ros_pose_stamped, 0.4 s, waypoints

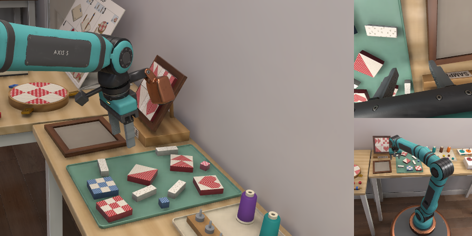R 390 392 61, 17 10 -98, -49 87 1, 66. Camera 366 -694 635, 13 90 -43, 99 -10 9
pose: {position: {x: 0.3899, y: 0.3920, z: 0.0611}, orientation: {x: -0.250, y: 0.963, z: 0.028, w: 0.097}}
gripper: {position: 0.0656}

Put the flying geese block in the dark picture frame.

pose: {position: {x: 0.4681, y: 0.3564, z: 0.0590}, orientation: {x: -0.536, y: 0.838, z: 0.058, w: 0.088}}
